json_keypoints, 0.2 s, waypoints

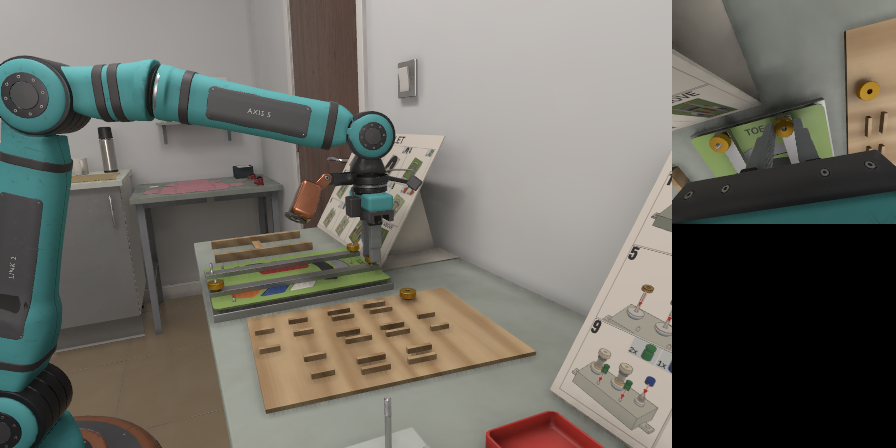R 650 -374 53, 0 0 -100, -36 -93 0, 26. Camera 112 -980 310, 58 78 -24, 79 -61 -4
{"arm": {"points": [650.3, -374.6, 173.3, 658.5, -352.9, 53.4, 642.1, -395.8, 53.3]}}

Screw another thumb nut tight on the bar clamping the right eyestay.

{"arm": {"points": [650.2, -374.6, 173.7, 643.8, -349.0, 53.8, 656.2, -399.5, 53.6]}}
